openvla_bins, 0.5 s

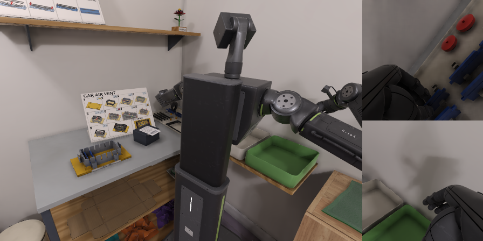R 576 -18 829, -49 67 56, 50 -31 81, 81, tips 13 -10 103, 18 89 104, 3 90 105, -11 90 102, -24 88 86. L -65 -89 1592, -9 80 59, -76 33 -56, 0, tips 13 -33 104, 20 -46 105, 6 -45 105, -8 -34 52, -17 -34 47. Base. Camera 578, 4 -92 -40

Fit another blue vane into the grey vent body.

128 128 128 128 128 128 255 128 128 128 128 128 128 128 128 128 128 128 128 128 128 128 129 105 118 128 128 128 0 127 132 130 128 127 128 128 126 129 128 128 127 128 128 127 128 128 128
